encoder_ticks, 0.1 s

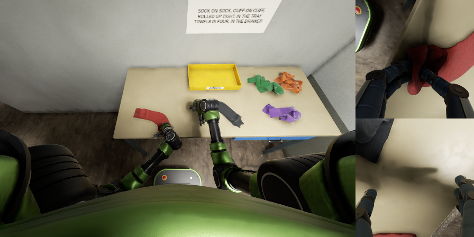R joints -8 1 103 16 -67 156, 523 -131 877, 0 0 -100, -86 -51 0, 126, tips 0 -75 145, 12 74 147, -12 74 147. L joints -43 -14 106 -57 -72 -103, 421 82 845, 30 14 -94, 85 40 33, 10, tips 0 15 146, 12 -11 147, -12 -11 147. Torso joints 688. Base. Head 0 63. Camera 95 0 1674, 45 0 -89, 0 -100 0
1957,2058,3220,2229,1288,3819,126,0,-75,145,12,74,147,-12,74,147,1556,1891,3253,1397,1223,875,10,0,15,146,12,-11,147,-12,-11,147,688,0,0,2048,2048,2765

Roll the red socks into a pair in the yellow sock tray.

1957,2058,3220,2229,1288,3819,126,0,-75,146,12,74,147,-12,74,146,1522,1882,3241,1342,1213,925,0,0,10,146,12,-4,147,-12,-5,147,688,0,0,2048,2049,2764
